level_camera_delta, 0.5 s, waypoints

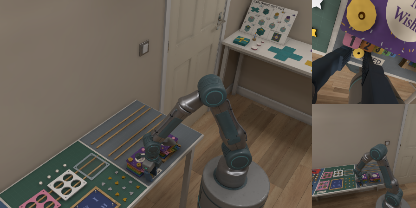R 38 1331 1149, 7 99 12, 49 -14 86, 28. Base. Camera 2148, 2 61 79, 100 -4 0

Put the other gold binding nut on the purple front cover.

R498505499500500500491 B500500500
